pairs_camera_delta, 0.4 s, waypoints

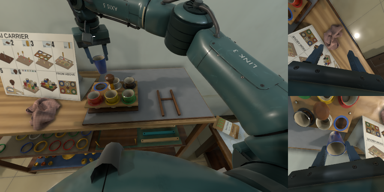R -193 -160 460, -10 54 83, -89 32 -32, 51. L -458 -44 286, 3 60 80, -73 56 -39, 70. Base. Head -14 46. Camera 1211, 0 -70 -72

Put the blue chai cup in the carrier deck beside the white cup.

R: position x=-17 y=+21 z=-7 rotation rx=+0.0 ry=-11.5 rz=-12.0 grip=-10 | L: position x=+0 y=+0 z=+0 | head pan=+0.1 tilt=+0.0
